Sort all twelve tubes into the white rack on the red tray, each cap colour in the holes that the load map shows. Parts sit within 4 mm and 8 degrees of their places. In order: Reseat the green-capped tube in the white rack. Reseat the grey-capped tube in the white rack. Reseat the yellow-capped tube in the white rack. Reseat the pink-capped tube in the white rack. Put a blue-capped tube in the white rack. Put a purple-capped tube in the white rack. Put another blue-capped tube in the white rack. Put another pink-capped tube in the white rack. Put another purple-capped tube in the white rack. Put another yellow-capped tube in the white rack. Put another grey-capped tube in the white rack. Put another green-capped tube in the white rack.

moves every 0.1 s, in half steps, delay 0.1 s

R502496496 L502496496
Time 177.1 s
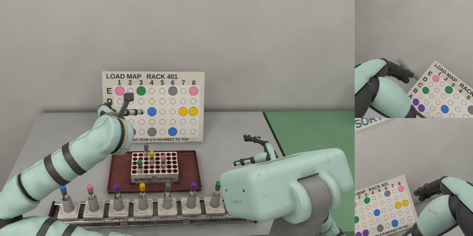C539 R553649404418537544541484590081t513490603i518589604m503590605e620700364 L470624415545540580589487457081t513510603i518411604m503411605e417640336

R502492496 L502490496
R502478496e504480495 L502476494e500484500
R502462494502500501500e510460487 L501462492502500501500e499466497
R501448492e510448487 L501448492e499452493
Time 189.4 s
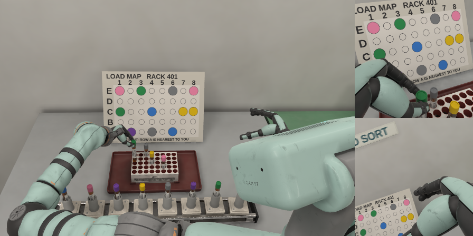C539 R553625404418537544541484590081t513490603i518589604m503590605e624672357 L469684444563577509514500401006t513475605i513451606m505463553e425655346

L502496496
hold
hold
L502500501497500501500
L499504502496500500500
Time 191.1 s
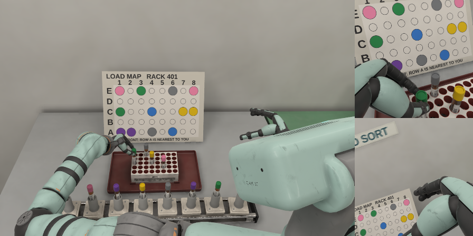C539 R553625404418537544541484590081t513490603i518589604m503590605e624672357 L469694444563577508514498401006t513475605i513451606m505463553e428661346

L503506499
hold
L502496496
hold
L501496498t501494498i501506498
L501498498t500498500i500502500
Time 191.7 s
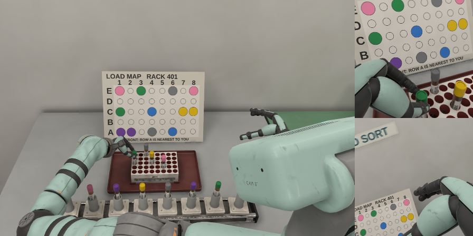C539 R553625404418537544541484590081t513490603i518589604m503590605e624672357 L469696444563577508514498401006t513475605i513451606m505463553e428662345

L501500498t500501500i500499500
L502500496t500501500i500499500
L503500497t500502500i500498500
Lt500502500i499498500
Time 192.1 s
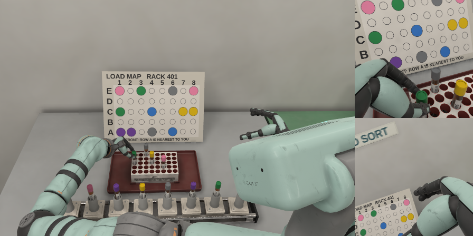C539 R553625404418537544541484590081t513490603i518589604m503590605e624672357 L469697444563577508514498401008t513477605i513449606m505463553e429662345

L501492498t500505500i499493500m500500501
L501470498t500510500i500488500m500501504
L506452502t500508500
L518452514501500498500t500504500m500502504
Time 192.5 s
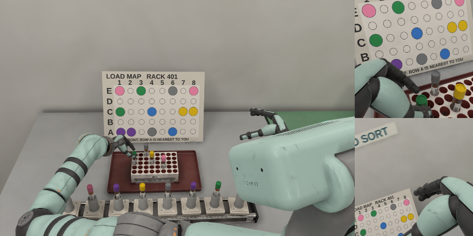C539 R553625404418537544541484590081t513490603i518589604m503590605e624672357 L469693445563577508514498401019t513483605i513441606m505463556e428661346

L532462527i500497499m500500505
L543484541503500497500m500500505
L545506543
L531518529503500499500m500499502
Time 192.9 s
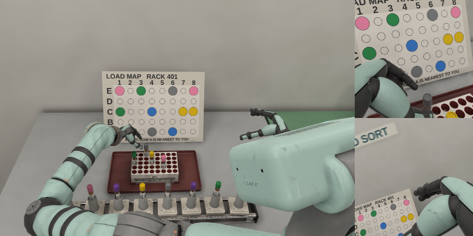C539 R553625404418537544541484590081t513490603i518589604m503590605e624672357 L476688452565576509514499401023t512486605i513436605m505464561e431660352

L516522513503500499500
L506514502
hold
hold
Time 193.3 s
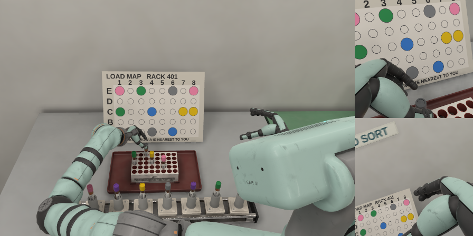C539 R553625404418537544541484590081t513490603i518589604m503590605e624672357 L479693455565575509514500401023t512485605i513436605m505463563e435663356

hold
L503514499t500496499i500502500
L503528499t500494499i500504500
L501518498t500495500i500504500
